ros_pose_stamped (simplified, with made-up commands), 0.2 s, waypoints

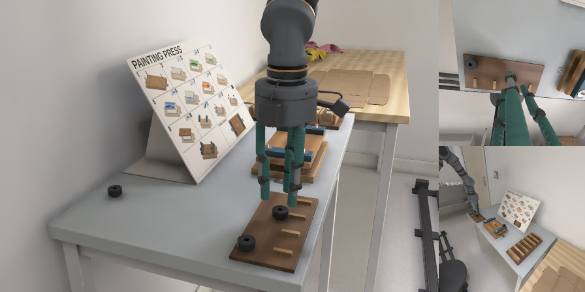R 526 76 63, 0 0 -100, 78 -62 0, 42. Base. Camera 386 721 416, 34 -86 -37, -93 -36 -2
pose: {position: {x: 0.5255, y: 0.0755, z: 0.0631}, orientation: {x: 0.901, y: 0.433, z: 0.002, w: 0.001}}
gripper: {position: 0.0421}
base: {forward: 0.0000, left: 0.0000, turn_left: 0.000}

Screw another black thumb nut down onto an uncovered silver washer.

pose: {position: {x: 0.5269, y: 0.0751, z: 0.0471}, orientation: {x: 0.875, y: 0.484, z: 0.002, w: 0.001}}
base: {forward: 0.0000, left: -0.0002, turn_left: 0.000}
